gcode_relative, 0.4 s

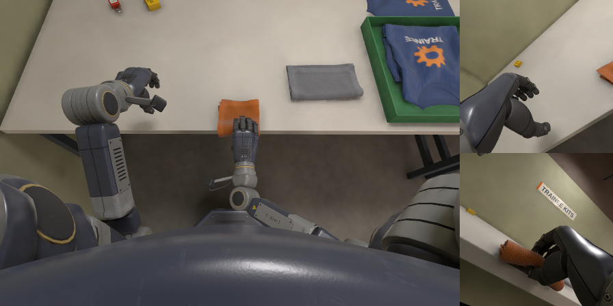R 431 -28 32, 85 0 -53, 53 0 85, 24, tips 15 28 124, 21 66 125, 4 67 125, -13 66 122, -28 68 109. L 455 212 161, 18 -2 -98, -98 8 -18, 60, tips 15 -9 125, 21 -84 126, 4 -85 126, -12 -85 121, -28 -87 109. Base. Head 0 69. Camera 88 0 684, 36 0 -93, 0 -100 0

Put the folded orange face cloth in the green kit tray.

T1 G91 G1 X-2.0 Y0.2 Z-3.1 A0.0 B0.0 C0.0 S0.0
T1 M100 (thumb) 2.8 24.8 -9.3
T1 M100 (index) -0.5 -13.4 -4.1
T1 M100 (middle) 0.1 -6.8 -2.6
T1 M100 (ring) 0.0 -4.7 0.0
T1 M100 (little) -0.1 -4.8 0.0
T2 G91 G1 X0.0 Y0.0 Z0.0 A0.0 B0.0 C0.0 S60.2
